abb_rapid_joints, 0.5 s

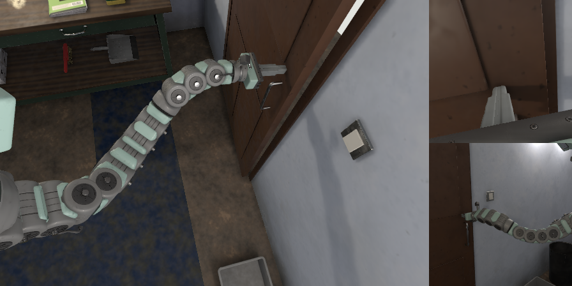R joints 3 18 -21 15 -69 -17 37, 942 144 1192, 95 -22 -20, -23 -97 0, 0. Torso joints 317. Base. Camera 460 -243 1916, 20 31 -93, 89 -44 4
MoveAbsJ [2.6,17.9,-20.8,15.2,-68.9,-17.0,36.9], vmax, fine, tool0;
g_MoveTo 0.0;
Set_torso [316.5];
Set_base [0.0,0.0,0.0];

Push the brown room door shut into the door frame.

MoveAbsJ [3.3,20.8,-17.2,11.6,-64.4,-15.9,44.5], vmax, fine, tool0;
g_MoveTo 0.3;
Set_base [-0.2,0.0,0.0];
